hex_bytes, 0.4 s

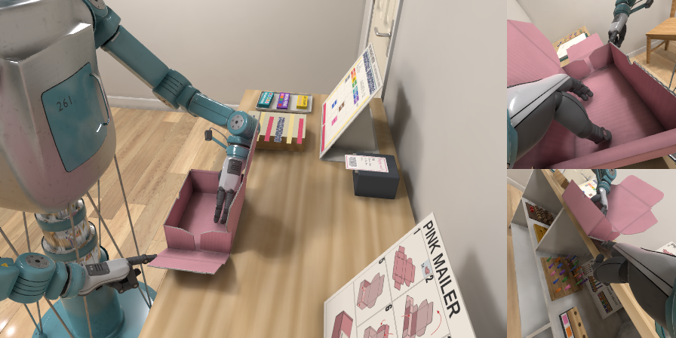R -267 715 579, 26 96 15, 82 -29 49, 0, tips 26 83 87, 27 143 97, 5 40 64. L -86 669 821, -28 96 -5, -5 3 100, 80, tips 16 0 124, 21 -94 125, 4 -96 125. Base. Camera 1489, 0 56 83, 100 -1 0

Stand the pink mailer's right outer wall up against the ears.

74C8B26FF95A87362AFFF8008008007EC7FF80180080080080080080080080080028A8008008008008008007FB80C7FA800800800
